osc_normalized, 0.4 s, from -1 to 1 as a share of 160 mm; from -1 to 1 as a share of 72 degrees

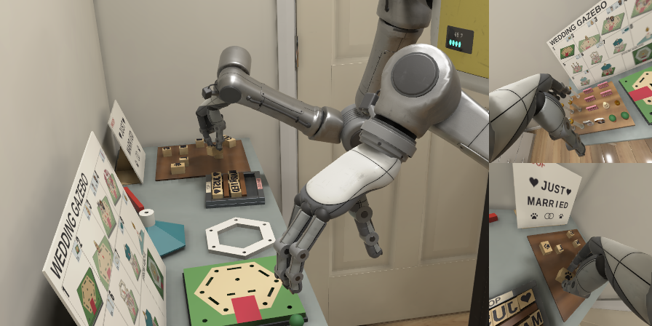R 409 -571 81, -4 9 -99, 26 -96 -10, 9, tips 16 33 134, 17 68 135, 7 48 68, -11 45 61. L 551 200 218, 0 0 -100, -100 0 0, 104, tips 9 10 133, 25 -112 135, 6 -113 135, -11 -113 131. Base. Camera 866 688 596, -36 -84 -39, -91 41 -5

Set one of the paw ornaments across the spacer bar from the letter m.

[-0.160, 0.363, -0.001, -0.008, -0.009, 0.393, 1.00, 0.000, 0.000, 0.000, 0.000, 0.000, 0.000, 0.000, 0.000, 0.000, 0.000, 0.000, 0.000, 0.000, 0.000, 0.000, 0.000, 0.000, 0.000, -1.00, 0.000, 0.000, 0.000, 0.000, 0.000, 0.000, 0.000, 0.000, 0.000, 0.000, 0.000, 0.000, 0.000, 0.000, 0.000]
